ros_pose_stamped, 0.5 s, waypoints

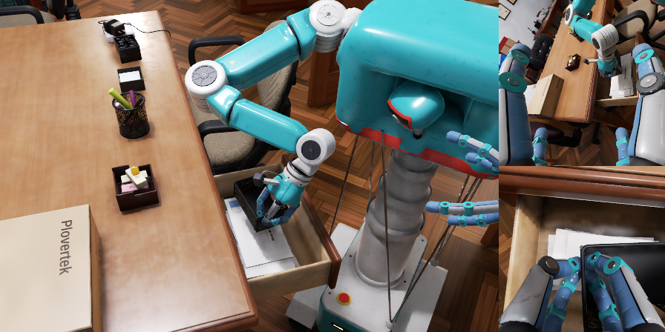R 412 -221 768, 41 -29 -87, -91 -21 -36, 0, tips 0 -6 122, 7 0 122, 0 8 122, -7 0 123. L 438 108 1087, -14 -94 -32, -99 16 -4, 126, tips 0 73 123, 73 0 123, 0 -73 123, -73 0 123. Camera 1002 101 1557, -62 -39 -68, -53 85 0
right_pose: {position: {x: 0.4121, y: -0.2206, z: 0.7676}, orientation: {x: -0.732, y: 0.629, z: -0.259, w: 0.022}}
right_gripper: {position: 0.0004}
right_thumb: {thumb_x: 0.0000, thumb_y: -0.0061, thumb_z: 0.1216}
right_index: {index_x: 0.0074, index_y: 0.0000, index_z: 0.1222}
right_middle: {middle_x: 0.0000, middle_y: 0.0077, middle_z: 0.1221}
right_ring: {ring_x: -0.0070, ring_y: 0.0000, ring_z: 0.1228}
left_pose: {position: {x: 0.4376, y: 0.1085, z: 1.0866}, orientation: {x: 0.518, y: -0.627, z: 0.390, w: 0.431}}
left_gripper: {position: 0.1261}
left_thumb: {thumb_x: 0.0000, thumb_y: 0.0727, thumb_z: 0.1231}
left_index: {index_x: 0.0728, index_y: 0.0000, index_z: 0.1231}
left_middle: {middle_x: 0.0000, middle_y: -0.0728, middle_z: 0.1231}
left_ring: {ring_x: -0.0728, ring_y: 0.0000, ring_z: 0.1231}

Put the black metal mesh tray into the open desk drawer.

right_pose: {position: {x: 0.4122, y: -0.2204, z: 0.7557}, orientation: {x: -0.733, y: 0.629, z: -0.257, w: 0.022}}
right_gripper: {position: 0.0000}
right_thumb: {thumb_x: 0.0000, thumb_y: 0.0215, thumb_z: 0.0979}
right_index: {index_x: -0.0301, index_y: 0.0000, index_z: 0.0825}
right_middle: {middle_x: 0.0000, middle_y: -0.0293, middle_z: 0.0821}
right_ring: {ring_x: 0.0320, ring_y: 0.0000, ring_z: 0.0798}
left_pose: {position: {x: 0.4377, y: 0.1085, z: 1.0861}, orientation: {x: 0.518, y: -0.627, z: 0.390, w: 0.431}}
